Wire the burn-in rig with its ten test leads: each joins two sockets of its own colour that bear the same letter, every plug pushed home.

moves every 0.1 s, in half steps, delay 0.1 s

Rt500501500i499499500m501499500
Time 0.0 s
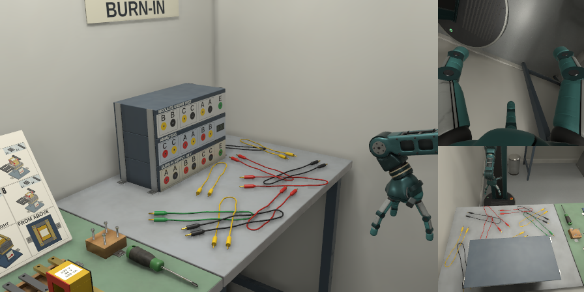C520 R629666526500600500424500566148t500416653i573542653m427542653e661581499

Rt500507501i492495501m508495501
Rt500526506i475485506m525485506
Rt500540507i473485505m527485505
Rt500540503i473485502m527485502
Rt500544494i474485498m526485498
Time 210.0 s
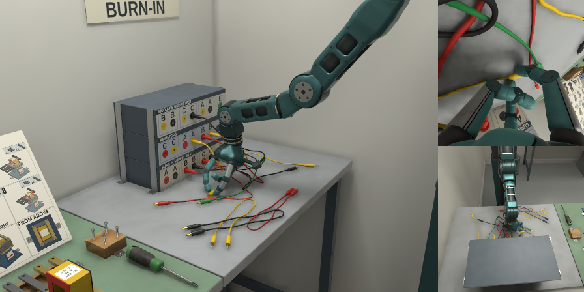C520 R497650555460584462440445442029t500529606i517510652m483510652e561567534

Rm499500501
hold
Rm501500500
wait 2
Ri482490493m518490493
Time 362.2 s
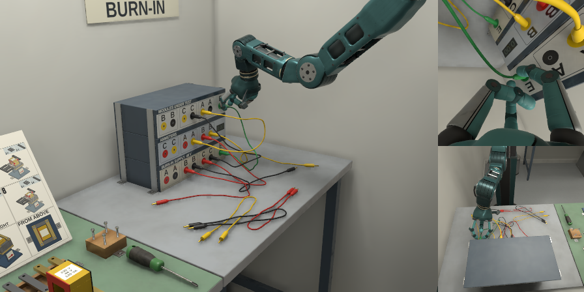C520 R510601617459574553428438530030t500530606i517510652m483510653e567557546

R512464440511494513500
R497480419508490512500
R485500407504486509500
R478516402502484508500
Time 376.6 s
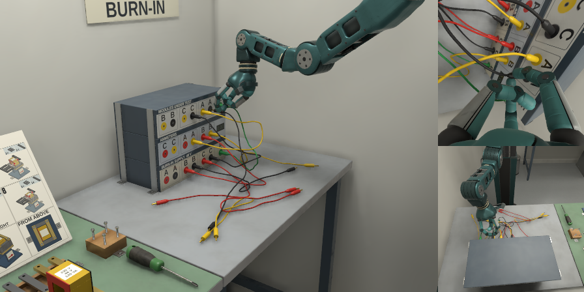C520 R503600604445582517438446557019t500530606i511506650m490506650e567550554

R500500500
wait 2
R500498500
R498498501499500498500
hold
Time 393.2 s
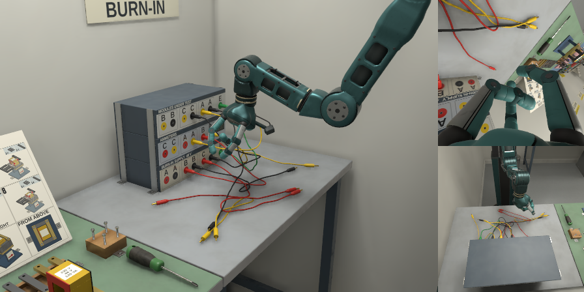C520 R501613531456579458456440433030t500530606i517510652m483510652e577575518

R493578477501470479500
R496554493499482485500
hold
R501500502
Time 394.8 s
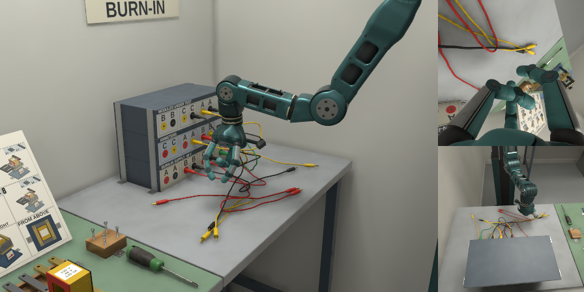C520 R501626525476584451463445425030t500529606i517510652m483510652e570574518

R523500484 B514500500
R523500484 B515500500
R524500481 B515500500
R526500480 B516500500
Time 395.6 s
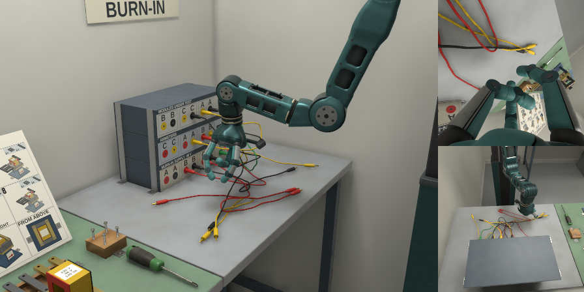C520 R501626525476584451463445425030t500530606i517510652m483510652e570579520

R523500484 B513500500
R520500486 B512500500
R518500487 B511500500
R514500488 B510500500
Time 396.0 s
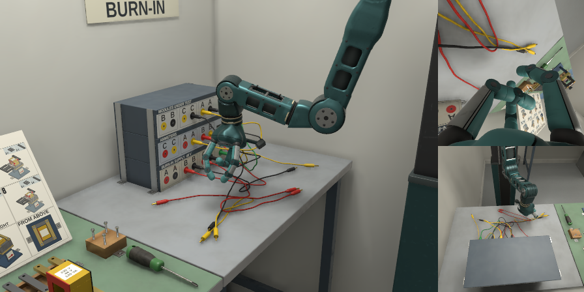C520 R501626525476584451463445425030t500530606i517510652m483510652e570581522

R512500492 B508500500
R508500494 B506500500
R506500495 B504500500
R505500497
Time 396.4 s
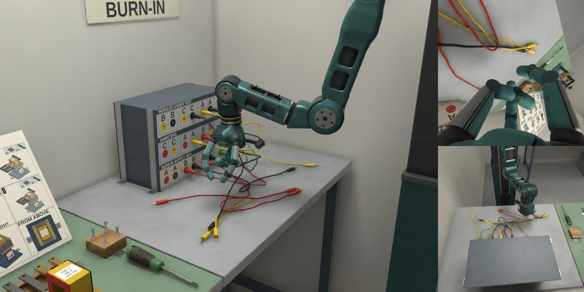C520 R500626526476584451463445425030t500530606i517510652m483510652e570581523

hold
hold
hold
R500500500
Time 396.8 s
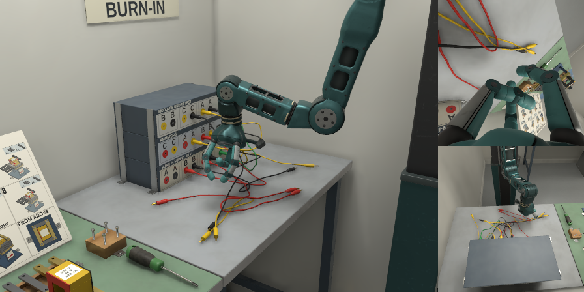C520 R501626525476584451463445425030t500530606i517510652m483510652e570581523

hold
hold
R499502480500494500500
R497508459500486500500
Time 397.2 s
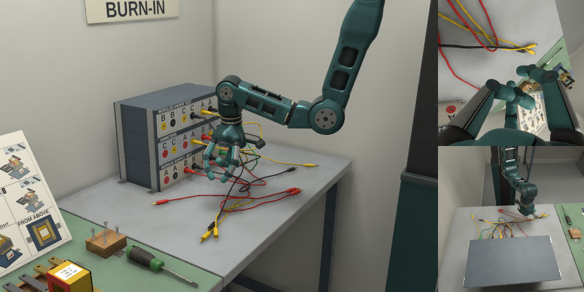C520 R501627525476584451463445425030t500530606i517510652m483510652e570582523

R493522441500472500500
R489534434500460500500
R486538433500452500500
R488538437500452500500
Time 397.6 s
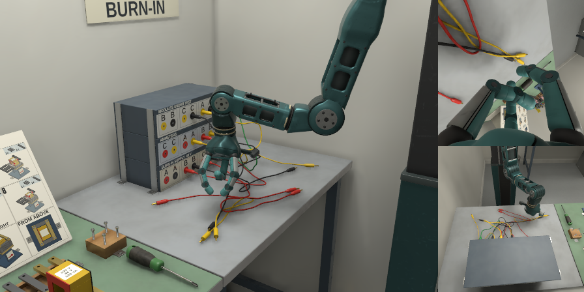C520 R499632512489584447482445418030t500529606i517510652m483510652e568581520

R489538443500458500500
R491538451501466502500
R496534466501478502500
R499530480500490500500
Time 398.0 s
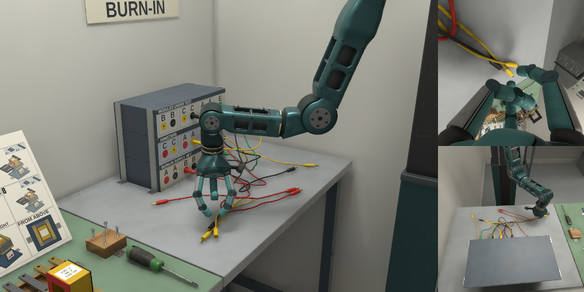C520 R498641500505584446507446416030t500530606i517510652m483510652e562580518

R499518494
hold
hold
hold
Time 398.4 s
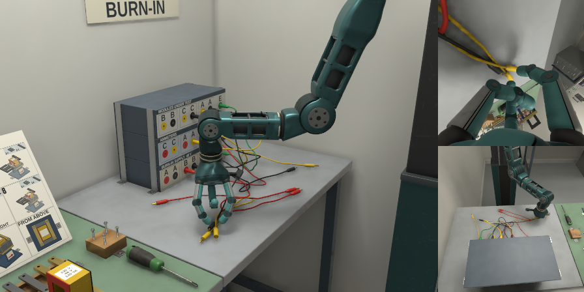C520 R497644498507584446509446417030t500530606i517510652m483510652e561579517

R507512483501510502500
R512524467501518502500
R512526471500514500500
R505522484
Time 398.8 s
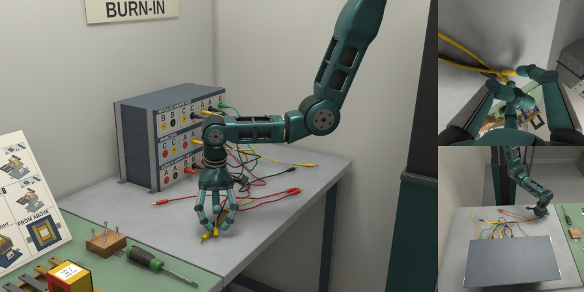C520 R499647494502584446503446416030t500530606i517510652m483510652e563580516

R502516495
R500508500
R499504507
R501502515
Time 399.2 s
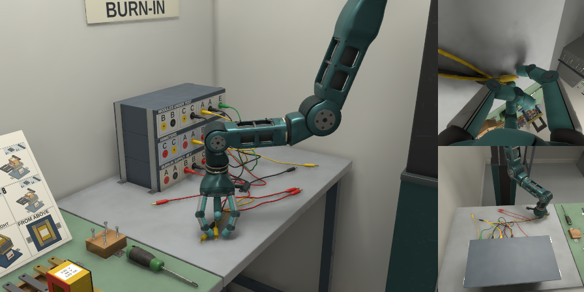C520 R499650493501584446502446416030t500530606i517510652m483510652e564580515

R500500518m501500501
R498498519
R497498517
R496500513
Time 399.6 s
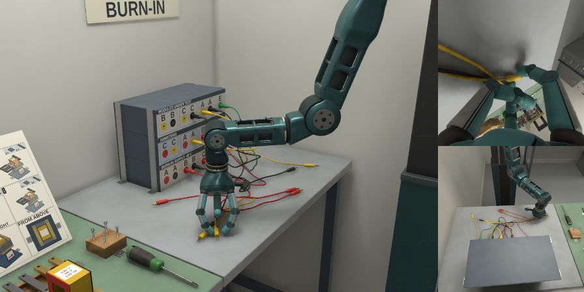C520 R499650497501584446502446416030t500530606i517510652m483510653e564580516

R492500506
R491500500
hold
R501500497
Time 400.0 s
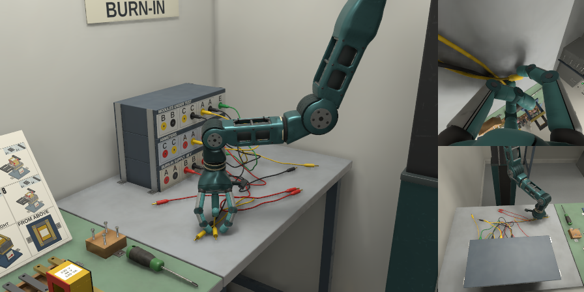C520 R498650498501584446502446416029t500530606i517510652m483510653e562580517

Rm499501499
hold
Rm499500500
hold
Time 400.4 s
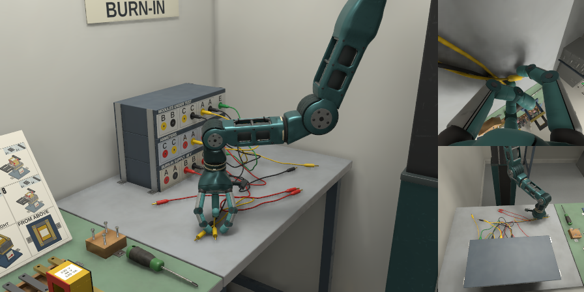C520 R498650498501584446502446416030t500529606i517510652m483510652e562580517

hold
hold
Ri482490492m518490493
Ri478487486m522487486
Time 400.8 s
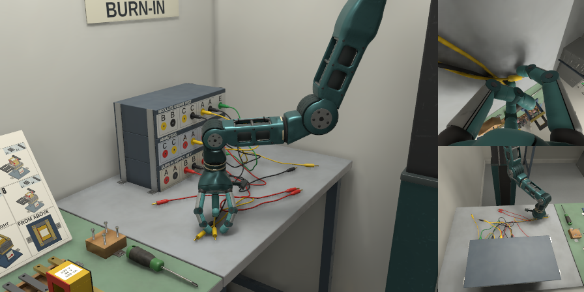C520 R498650498501584446502446416029t500530606i517510652m483510652e562580517

Ri479488485m521488485
Ri479488484m521488484
Rm521488484
hold
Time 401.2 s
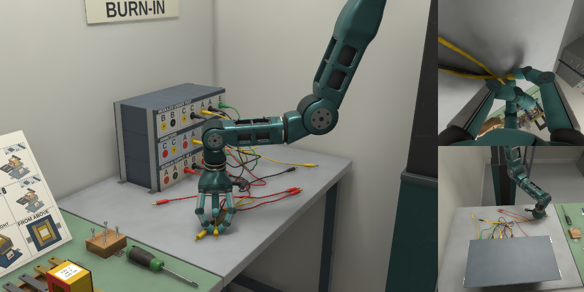C520 R498650498501584446502446416019t500529606i511506649m489506649e562580517

hold
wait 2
R488478499498510501500
R475458499498520501500
R463462503500534500500
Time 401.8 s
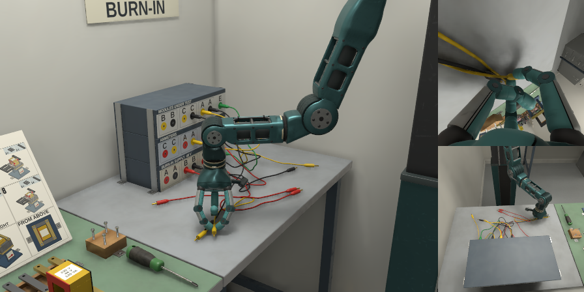C520 R497648498499584445499445416019t500530606i511506649m490506649e562580517

R457476508500548500500
R457488513500554500500
R461496515500554500500
R467502519499554498500
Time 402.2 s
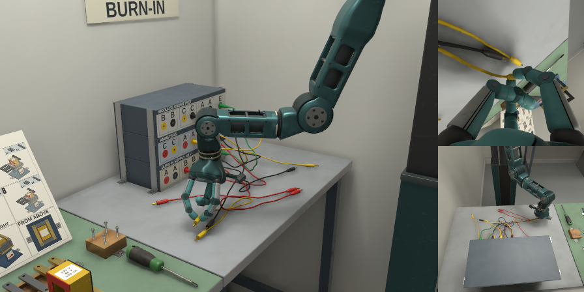C520 R487642500479584450468445422019t500530606i511506649m490506649e559579517

R469504522500554500500
R468504525500554500500
R471504526500554500500
R473506527500552500500
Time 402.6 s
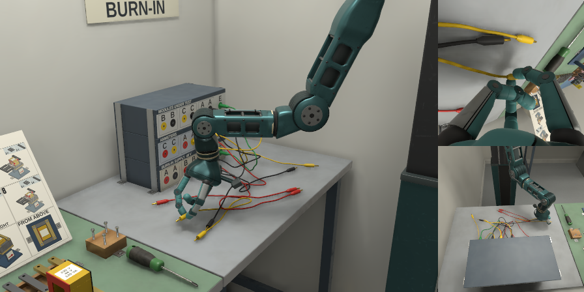C520 R479643505461584462440445442019t500530606i511506649m490506649e557578517

R477510525500546500500
R485518514500534500500
R496526504500520500500
R500526500500508500500
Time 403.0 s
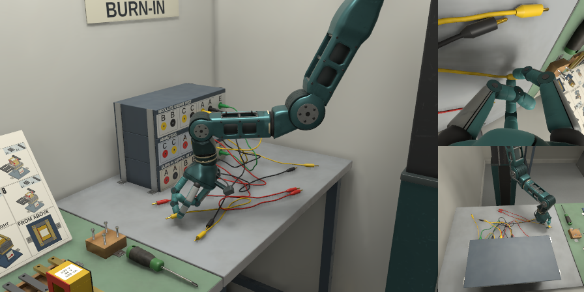C520 R475646510451584476425446463020t500530606i511506649m490506649e555577518

R500520500
R500510500
hold
hold
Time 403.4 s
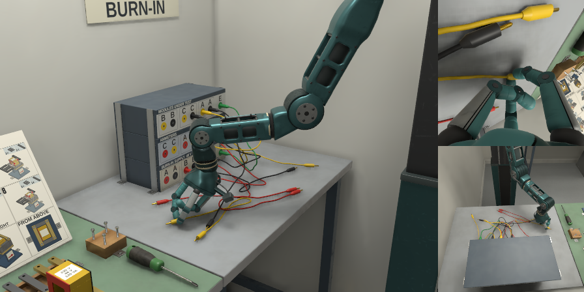C520 R475650510451584476424445464019t500529606i511506649m490506649e554576517

Ri496498495m504498495
Ri511506498m489506498
hold
Ri511506497m489506497
Ri504502503m496502503
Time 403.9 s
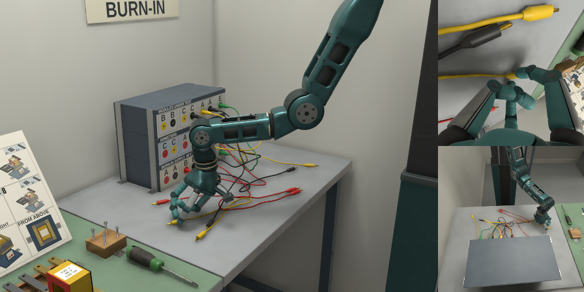C520 R475650510451584476424445464030t500530606i517510647m483510647e554576517

Ri498499505m502499505
Ri494497504m506497504
Ri496498502m504498502
Ri498499501m502499501
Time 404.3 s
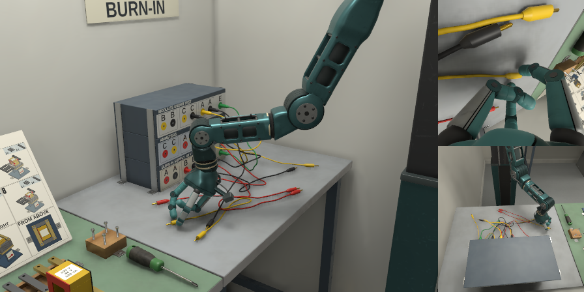C520 R475650510451584476424445464033t500530606i520511651m481511651e554576517

hold
hold
R509478500500490500500
R520458504501478502500
R534462505499464503500
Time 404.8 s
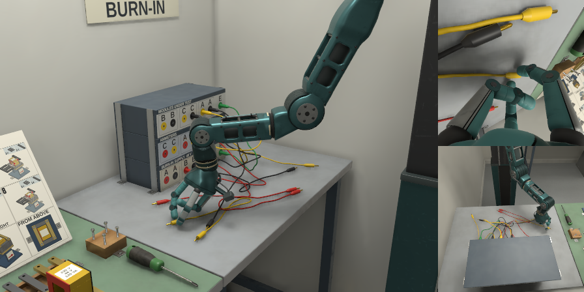C520 R475648509452584475425446462030t500530606i518510652m482510652e555577517

R545476504496454502500
R545486504496448502500
R543492505497446504500
R547496504497446504500
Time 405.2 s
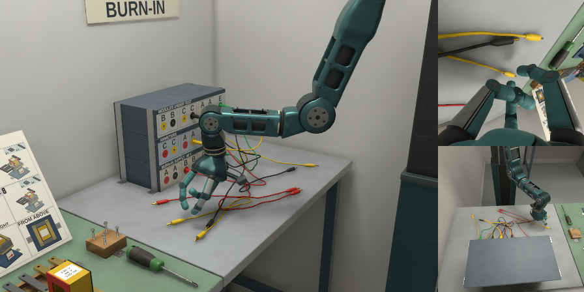C520 R484642510461583459442444441030t500530606i518510652m482510652e562580519

R548500503496450502500
R541510502498464501500
R527518500500480500500
R513514500500492500500
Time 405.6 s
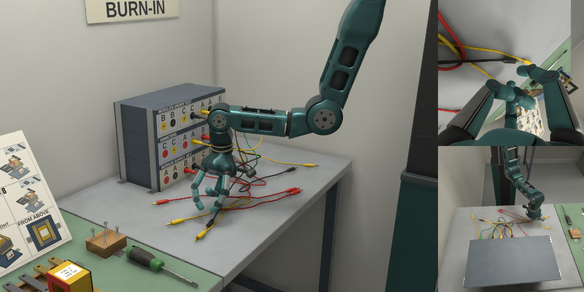C520 R495642510476581446467441426030t500529606i518510652m482510652e568581520

hold
hold
hold
hold
hold
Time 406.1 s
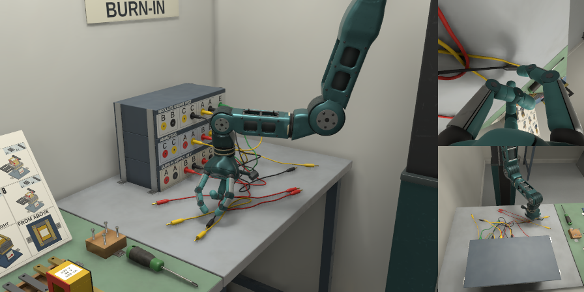C520 R496644510478581445470441425030t500530606i518510652m482510652e569581520

R501512524500496500500
R500524545500494500500
R499528538
R500524522
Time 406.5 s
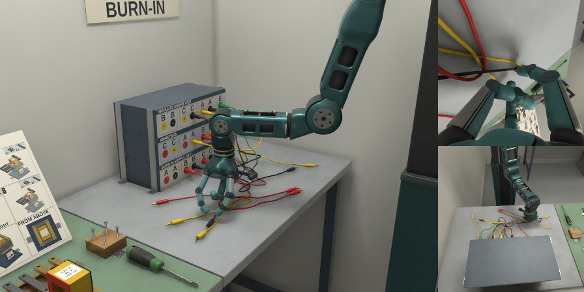C520 R496647516480581445472441424030t500530606i518510652m482510652e567581522

R500516509
R500508500
R499502489
R499500480
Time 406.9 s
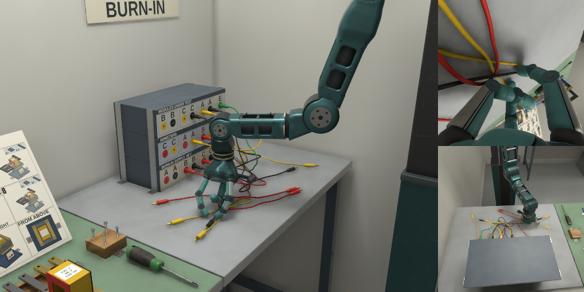C520 R496650518480581445472441424030t500530606i518510652m482510652e566581523

R497500477
R499500476
R499500476
R498500479
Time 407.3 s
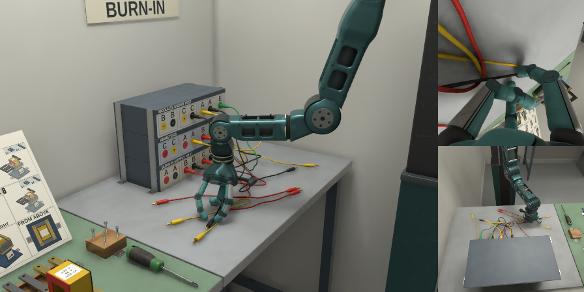C520 R496650513480581445472441424030t500530606i517510652m482510652e567581521

R501500484
R504500489
R502500495
R497500499
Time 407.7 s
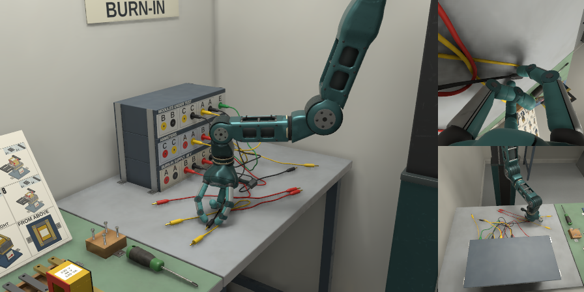C520 R496650510480581445472441424030t500529606i517510652m482510652e567581520

hold
hold
hold
hold
hold
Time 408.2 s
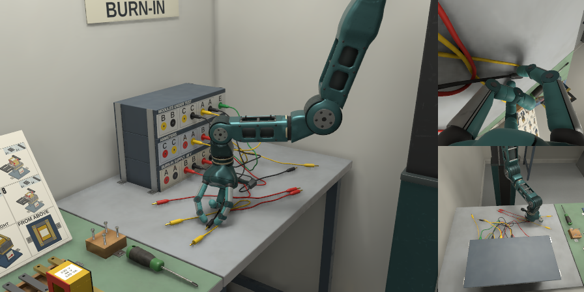C520 R496650510480581445472441424030t500530606i517510652m482510652e567581520

R500500500500498500500
R499502498500496500500
hold
hold
Ri500500501
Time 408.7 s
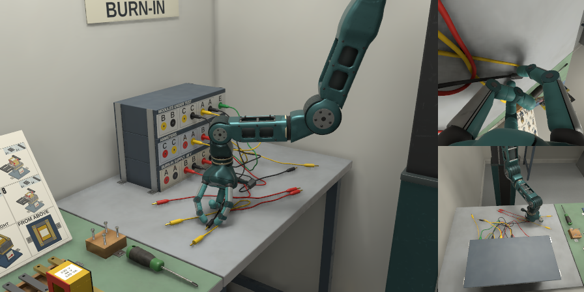C520 R496650509481581445473441424030t500530606i517510652m482510652e566581520

hold
hold
hold
Ri482489492m517490494
